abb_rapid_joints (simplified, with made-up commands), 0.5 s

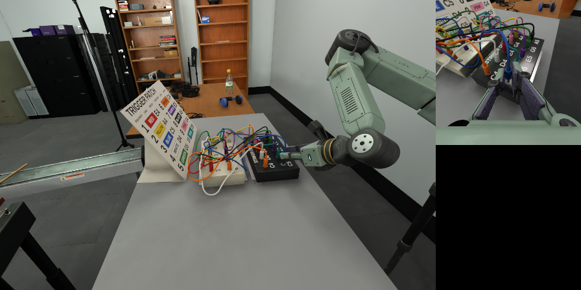R joints 42 116 -101 141 -116 113 144, 646 -21 91, 59 -63 -50, -73 -68 -1, 13. Torso joints 599. Base. Camera 721 558 447, 22 -84 -49, -97 -22 -6
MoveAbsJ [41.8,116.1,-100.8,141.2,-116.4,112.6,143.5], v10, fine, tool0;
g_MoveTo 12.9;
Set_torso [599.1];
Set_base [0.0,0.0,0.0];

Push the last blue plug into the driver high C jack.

MoveAbsJ [50.4,113.4,-91.2,138.6,-108.2,104.5,134.3], v80, fine, tool0;
g_MoveTo 0.1;
Set_base [0.1,-0.1,0.0];
